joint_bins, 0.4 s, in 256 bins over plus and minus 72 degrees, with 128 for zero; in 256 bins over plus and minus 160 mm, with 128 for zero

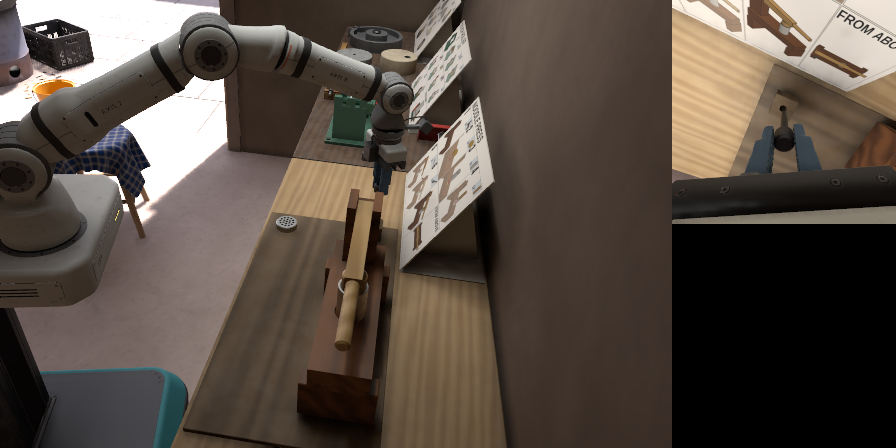R joints -9 55 57 -1 68 -6, 758 111 153, 0 -1 -100, 27 -96 1, 21. Torso joints 512. Base. Camera 508 -912 812, 12 80 -59, 99 -10 7

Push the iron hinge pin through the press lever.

128 127 127 128 130 128 0 128 128 128 128
